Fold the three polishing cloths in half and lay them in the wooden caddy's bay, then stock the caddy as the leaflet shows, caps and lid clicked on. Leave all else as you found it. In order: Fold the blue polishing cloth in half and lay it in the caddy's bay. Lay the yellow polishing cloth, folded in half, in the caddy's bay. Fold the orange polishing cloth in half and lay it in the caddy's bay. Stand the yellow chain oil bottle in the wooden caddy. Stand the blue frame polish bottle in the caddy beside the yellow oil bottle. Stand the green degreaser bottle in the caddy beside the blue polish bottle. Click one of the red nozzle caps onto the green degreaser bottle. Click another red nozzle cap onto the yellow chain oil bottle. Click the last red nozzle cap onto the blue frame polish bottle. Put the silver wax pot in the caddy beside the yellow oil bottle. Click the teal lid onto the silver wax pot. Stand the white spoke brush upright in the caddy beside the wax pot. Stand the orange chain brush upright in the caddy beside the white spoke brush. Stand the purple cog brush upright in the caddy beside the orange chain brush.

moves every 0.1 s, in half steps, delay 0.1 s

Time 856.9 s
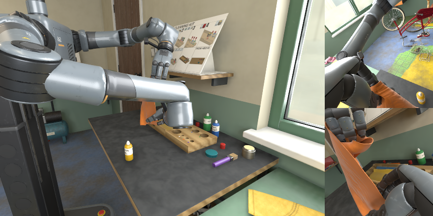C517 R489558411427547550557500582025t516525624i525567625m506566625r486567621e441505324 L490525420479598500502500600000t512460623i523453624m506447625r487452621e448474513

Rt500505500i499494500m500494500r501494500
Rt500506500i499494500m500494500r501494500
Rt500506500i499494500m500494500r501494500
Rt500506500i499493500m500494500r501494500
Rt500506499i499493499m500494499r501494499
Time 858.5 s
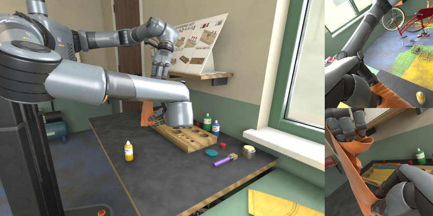C517 R489558411427547550557500582000t516538624i524551625m506550626r487548621e441505324 L490525420479598500502500600000t512460623i523453624m506447625r487452621e448474513

R507496497495504495500 L498504510500474502500
R507496497495504493500 L496504511500470502500
R505494497495506493500 L496504511500470502500
R505494495495506495500 L498504512500468502500
R508496493495504495500 L498506512500468500500
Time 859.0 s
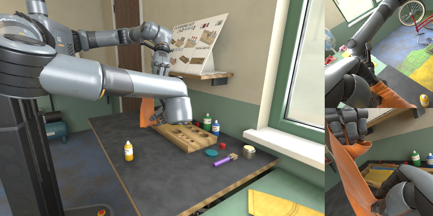C517 R490558410432552551560500580000t516538624i524551625m506550626r487548621e440503322 L489526422478597495477500597000t512460623i523453624m506447625r487452621e445472519

R507496495495504493500 L496506511498470500500
R507496497495506493500 L496506509498470502500e484474519
R507496495495506493500 L498506512500468502500
R507494495495504495500 L498506512500468500500
R507494495495504495500 L496506511500470500500
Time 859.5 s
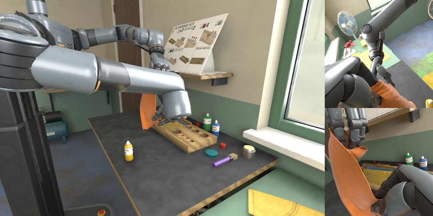C517 R493557409437559551564500577000t516539624i524551625m506550626r487548621e439500320 L489528425480597488449500586000t512460623i523453624m506447625r487452621e440466526

R509494498495506493500 L495508513500470502500
R508494500493506492500 L497510514498468502500
R508494500491506492500 L495510513498468500500
R506494499491506492500 L495510513500470500500
R506492499492506490500 L495512513500470502500
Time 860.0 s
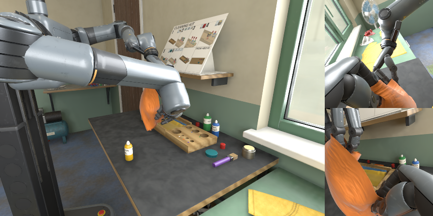C517 R495556408444566550568501574000t516539624i524551625m506550626r487548621e438496319 L488530428484597482427500568000t511460623i523453624m506447625r487452621e436461530

R508492500494506491500 L495514515498468502500e488508518
R510494500493506492500 L495514515498468502500
R510494500491506492500 L495512513498470502500
R508494500491506492500 L495512513498470500500
R508494500491506492500 L495512515498468500500
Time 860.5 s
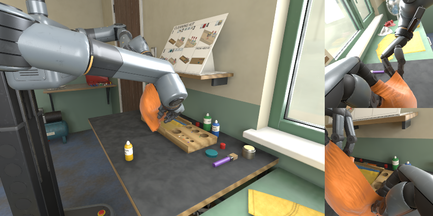C517 R498554408453574548572500570000t516539624i524551625m506550626r487548621e437491318 L487534432488596476410500544000t511460623i523453624m506447626r487452621e433464534

R508492502491504492500 L495512515498468500500
R506492501492504490500 L495512513498470502500
R506492501492506490500 L495514513500470502500
R508492502489508492500 L495514515500468500500e502510500
R505492503489508492500 L495516515500468500500e505512497
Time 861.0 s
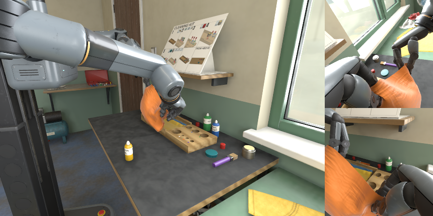C517 R500552408461581544575500566000t516539624i524551625m506550626r487548621e436487317 L486537436496596473401500515000t511460623i523453624m506447626r487452621e433471537

R505492505488508491500 L495514513500470500500
R503492507488508491500 L495514513500470500500
R503490507488506489500 L495516515500470500500
R503490505488506489500 L495516515500470500500
R503492505488508491500 L495516515500470500500
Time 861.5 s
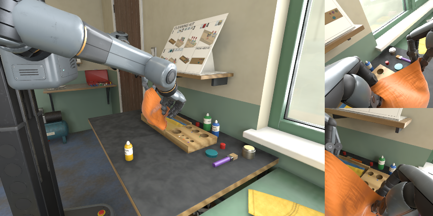C517 R502550409472589536580501560000t516539624i524551625m506550626r487548621e436482317 L485541440504596472401500486000t511460623i523453624m506447626r487452621e434475536

R503492507488508491500e502490502 L495516513500468500500e513512484
R502490509488508489500e504490503 L495516513502468500500e515506485
R505490507488508489500 L495516515502470500500
R505492505488508491500 L495516515500470500500
R503492507489506492500 L495514513500470500500
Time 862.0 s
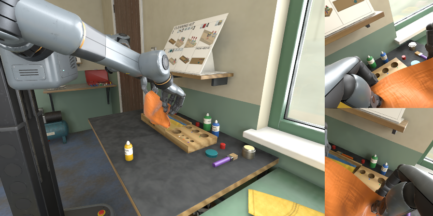C517 R504548410482595527584501554000t516539624i524551625m506550626r487548621e436480317 L484545444512596475409500458000t511460623i523453624m506446626r487452621e437479533

R501494504495504495500 L498508510500482500500
R500498502498502498500
hold
L498500500502500500500
hold
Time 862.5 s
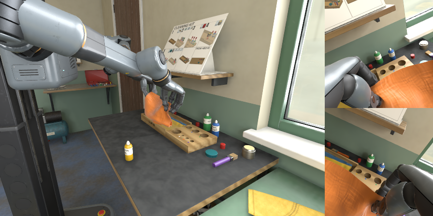C517 R504547411486596524586500552000t516539624i524551625m506550626r487548621e436480317 L483547446514596476415500448000t511460623i523453624m506446626r487452621e438481531

hold
hold
R492504517498500500500 L492502517502500502500
R485506534496500497500 L484506536504500503500
R483508541495500497500 L480508545504500503500e473490531
R483508541495500497500 L480508545505500503500e475486530
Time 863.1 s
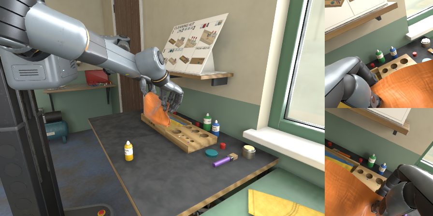C517 R503548414487597522586500552000t516539624i524551625m506550626r487548621e438483318 L482548449513597478415500448000t511460623i523453624m506446626r487452621e436481534

R483506541495500497500 L483508543505500503500
R482508539495500497500 L483510541505498503500
R482508537495500497500 L481510541505498503500
R484508538495500497500 L481508541505500503500
R486506538496500497500 L482508539505500503500
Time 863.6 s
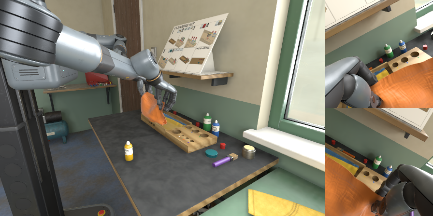C517 R498550425489598517586500552000t516539624i524551625m506550626r487548621e444490323 L477550462511598482415500448000t511460623i523453624m506446626r487452621e428479542

R486506536496500497500 L485508534505500503500
R488508530496500497500 L486506528504502503500e444600533
R488508526496500497500 L488506526504500503500e424662533
R488504526 L488508538504498503500e416648519
R485504532496500499500 L486510540504498503500e419616506
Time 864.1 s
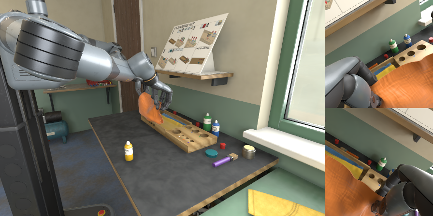C517 R495553434492599513586500552000t516539624i524551625m506550626r487548621e450497329 L473552470508599486414499449000t511460623i523453624m506446626r487452621e416495549

R484508536495500497500 L484510539504498501500e420604493
R486510538496500497500 L485512542506498501500e419594487
R486512540496500497500 L485512544e418580481
R483512541496500497500 L483512543504500503500e421566479
R483510541496500497500 L481512543505500503500e429552477
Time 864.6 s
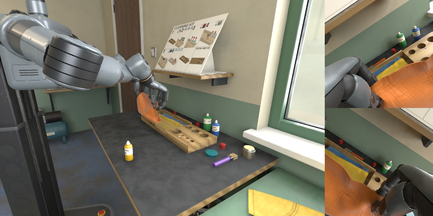C517 R492555443493599510586500552000t516539624i524551625m506550626r487548621e455503337 L469554480506599489414499448000t511459623i523453624m506446626r487452621e394522548

R484510539496500497500 L483512541506498501500e433544478
R484510538496500497500 L483512541506498501500e437536477
R484510539496500497500 L483512541505500503500e439530477
R485510542496500497500 L483510543505500503500e443524478
R485510542495500497500 L482510545e446516483
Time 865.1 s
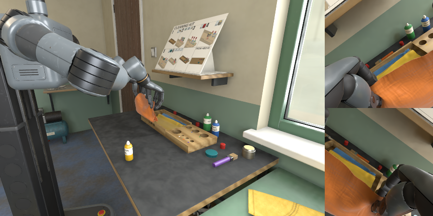C517 R487558455496600506586500552000t516539624i524551625m506550626r487548621e460508349 L464558494503600494414499448000t511459623i523453624m506446626r487452621e375534542

R484512539495500497500e515508546 L483512543504500501500e450508485
R488508530 L487508532504500501500e465504491
L495504515e485500495
R500500500500500500500 L500500502
hold
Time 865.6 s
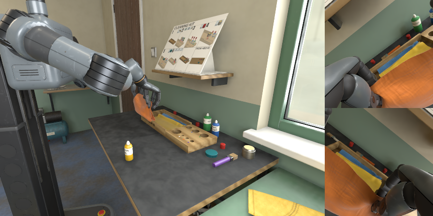C517 R484560464498600503586500552000t516539624i524551625m506550626r487548621e464511358 L460560503502600496414500448000t511459623i523453624m506446626r487452621e364536539

hold
hold
hold
R516500510504500491500 L516500510508500491500
R533502519510500480500 L533502517514500482500
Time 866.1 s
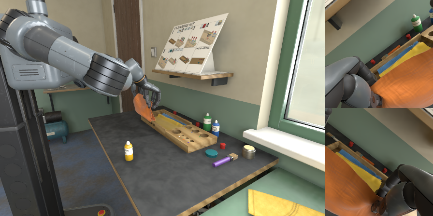C517 R484560464498600503586500552000t516539624i524551625m506550626r487548621e464510358 L461560503502600497414500448000t511459623i523453624m506446626r487452621e365536539

R538504522513500476500 L541504519517500479500
R540504523513500476500 L541504519517500479500
R538504522511502476500 L539504520515500479500
R538504524511502476500 L539504520515500479500
R536506524513500478500e496514511 L539506520514500481500
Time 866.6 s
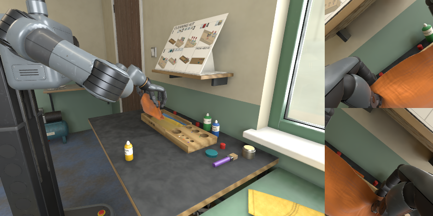C517 R495561470519597512584478550000t516539624i524551625m506550626r487548621e462515361 L472561508520597511417523450000t511459623i523453624m506446626r487452621e367536539

R536508522512498480500 L539508520512500482500
R538510522510500484500 L538510522510500484500e510500502
R538512524509500486500 L538510524510500484500e512500502
R538510524509500486500 L540510525509500486500e512502500
R538510524509500486500 L538512524507500485500e515504497
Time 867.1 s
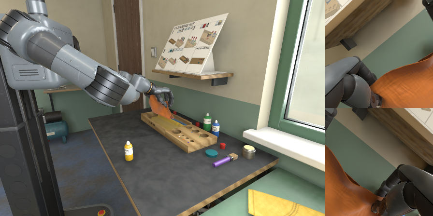C517 R506563477535591521578459547000t516539624i524551625m506550626r487548621e461519365 L483563515535591522422542453000t511459623i523454624m506446626r487452621e369536539

R538512522509500486500 L536512522507500485500e513504497
R536512522509500488500 L536512522509500488500e513504497
R532514521508500489500 L532514521506500489500e515504495
R529518518506500491500 L529516518504500491500
R523518515506500493500 L525518515504500493500
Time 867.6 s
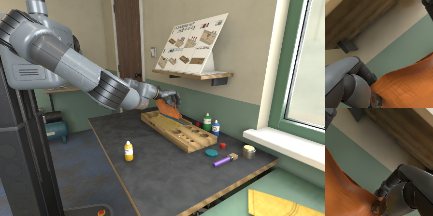C517 R517566483546584528572446544000t516539624i524551625m506550626r487548621e460523372 L494566521546584528428554456000t511459623i523454624m506446626r487452621e374537538

R520518512 L520520512503500495500
R518520510503500496500 L518520512
R516522510 L516520510500500498500
R512522509 L513522507500500498500
R507520504500500498500 L507522506502500498500
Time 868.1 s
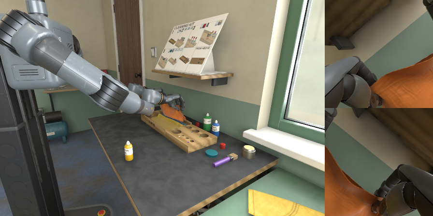C517 R523572487549582530570442542000t516539624i524551625m506550626r487548621e458526378 L500572525549582530430558458000t511459623i523454623m506446626r487452621e377539536

R500520500 L502520502500500498500
R496520497e497504504 L496518497
R493518494e498502500 L491518494
R489514494502500498500 L488516491500500498500
R486512491 L486514491
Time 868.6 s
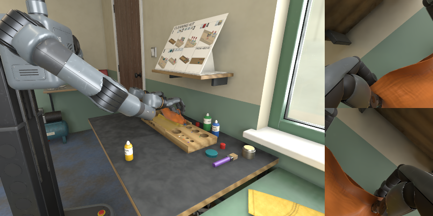C517 R523577487550581530569442542000t516539624i524551625m506550626r487548621e457528380 L500577525550581531431559458000t511459623i523454623m506446626r487452621e377541535

R484510490 L484510490500500498500
R482510488500500498500 L482508488
R482510488 L482508488502500498500
R482508490502500498500 L482508490e491498502
R482508490502500498500 L484508490500500498500
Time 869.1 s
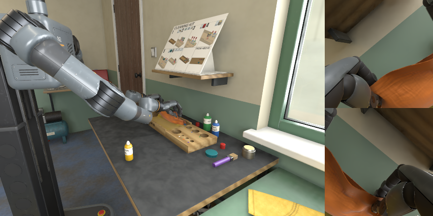C517 R519580484551580531568440542000t516539624i524551625m506550626r487548621e455530377 L496580522551580531432560459000t511459623i523454623m506446626r487452621e374542534

R484510488 L484510490500500498500
R486508489500500498500 L484508488
R489504494 L489504494500500498500
hold
hold
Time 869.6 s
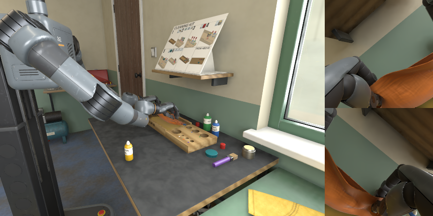C517 R514582482553579532568439541000t516539624i524551625m506550626r487548621e453532374 L491582520553579532433561459000t511459623i523454623m506446626r487452621e371542533

hold
L500500500
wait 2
R496502497 L496504497
R491506494 L493508494
R486508491 L491510494
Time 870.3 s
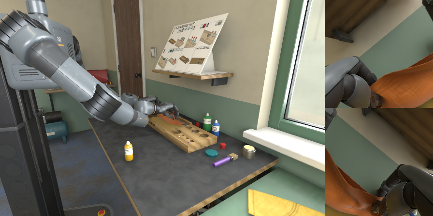C517 R514582482552579532568439541000t516539624i524551625m506550626r487548621e453532374 L491583520553579532433562459000t511459623i523454623m506446626r487452621e371542533

R486508491502500498500 L491512494
R486508489e500500492 L491512494
R486510489 L491512494502502500500
R491506494 L493508494
L496502497500500500500
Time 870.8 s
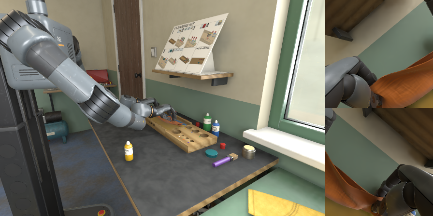C517 R510585479553578532567438540000t516539624i524551625m506550626r487548621e452533371 L489586518553579532432562460000t511459623i523454623m506446626r487452621e369542532

hold
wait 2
Lt511467483i499516491m500513493r500498500
L500500500t508487494i500499499m500502496r499492500
Lt506506500i501489500m500492498r499486500
Lt506512501i502483502m500491499r499489500
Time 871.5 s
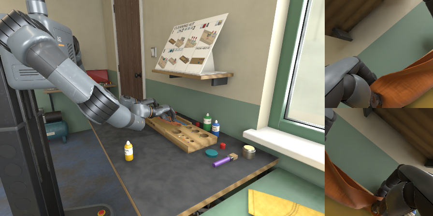C517 R510585479553579532567438540000t516539624i524551625m506550626r487548621e452533371 L488586518553579532432562460000t511459623i524452624m506445626r487450621e369542532

Lt507514502i502482501m500491500r499491500
Lt503509501i501490500m500496500
Lt500503500i500498500
Lt499500500
Lt499499500
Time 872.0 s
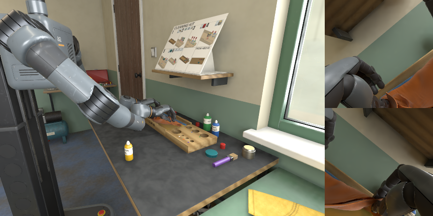C517 R510585479553579532567438540000t516539624i524551625m506550626r487548621e452533371 L488586518553579532432562460021t518472623i525434624m506435624r486436621e369542532

Li500501500
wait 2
L496496499
L493492496
L489490496
L487488495
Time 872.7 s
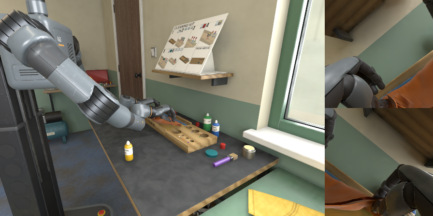C517 R510585479553579532567438540000t516539624i524551625m506550626r487548621e452533371 L488585518553579532432562460019t517471623i525435625m506435624r486436621e368542532

L485486493
L485486493
L483484492
L479480494
L477476495498500502500
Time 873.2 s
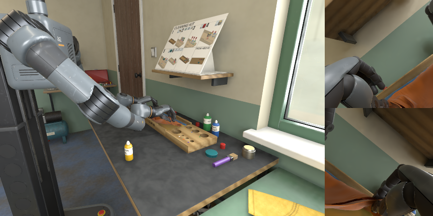C517 R510585479553579532567438540000t516539624i524551625m506550626r487548621e452533371 L484581516553579532432562460019t517471623i525435625m506435624r486436621e365541533

L475474495e481486512
L471472494499500504500e481486512
L469472493e478486510
L468472495500498502500e476484507
L465472499497498504500
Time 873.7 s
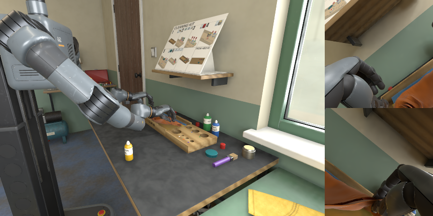C517 R510585479553579532567438540000t516539624i524551625m506550626r487548621e452533371 L476574514551580531431560459019t517471623i525435625m506435624r486436621e359537536

L465472503497500505500
L462472506497500505500
L459472510494500507500
L461476510496500507500
L476484505
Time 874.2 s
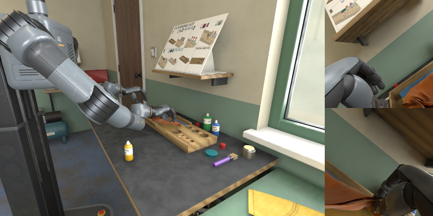C517 R510585479553579532567438540000t516539624i524551625m506550626r487548621e452533371 L466567515547584528428555457019t517471623i525435625m506435624r486436621e350530539

hold
L500500500
hold
R498498500 L500500500498500500500t500503500i500497500m500497500r500496500
R495488495498500502500 L499498496496502501500t500509500i501491500m500492500r499491500
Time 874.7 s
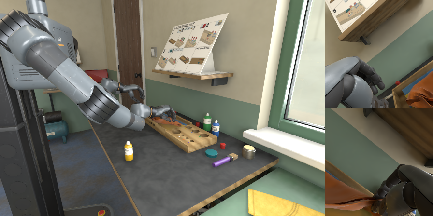C517 R510585479553579532567438540000t516539624i524551625m506550626r487548621e452533371 L463565516545585528427553456019t517471623i525435625m506435624r486436621e348527540

R492478490497500505500 L497498493492504500500t500513500i501487500m500487500r499488500
R492472490496500507500 L497498493490504500500r499490500
R490472490497500505500 L498496491490504500500t500506500e496486509
R490472490495500505500 L498496491492504498500
R492472490495500505500 L498498491490506498500
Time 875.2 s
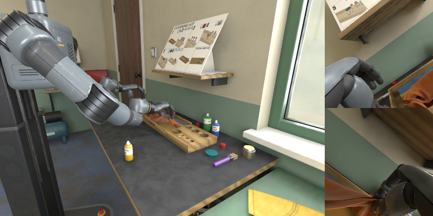C517 R508580477549582530570442542000t516539624i524551625m506550626r487548621e453531367 L462564514546587520426550455045t517484624i526422625m506422624r485422621e346525542

R490470488495500505500 L500496490490506500500
R489470485496500507500 L500496488490504500500
R492470482496500507500e512478480 L500496488488502500500
R492470482494500507500 L501496486485504501500
R490472480494500507500 L502496482487504501500
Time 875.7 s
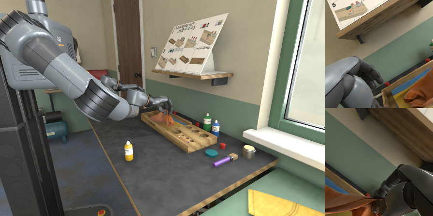C517 R505572473544586527573448544000t516539624i524551625m506550626r487548621e455527361 L462563511547588509424545453046t517485624i526422625m506422624r485422621e345523542

R488470477494500509500 L502496480488504500500
R489470475494500509500 L502496480486502499500
R490470478496500507500 L502496482485502501500
R490472478496500507500 L502496480485504501500
R490470478494500507500e510470480 L504496480486504499500
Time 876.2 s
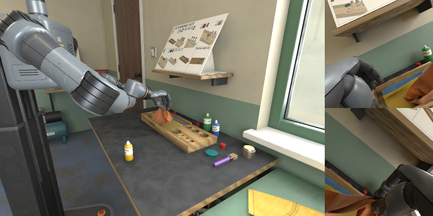C517 R501564467537590523577456547000t516539624i524551625m506550626r487548621e457521355 L462562505546589496423538450046t517485624i526422625m506422624r485422621e345524542

R491470476494500509500 L504496480488504500500e504500503
R491470474494500509500 L502496480488504500500e505498503
R491470474494500507500 L503498476485504501500
R492470472494500507500 L505498475485504501500
R492470468494500509500 L506498473485506501500
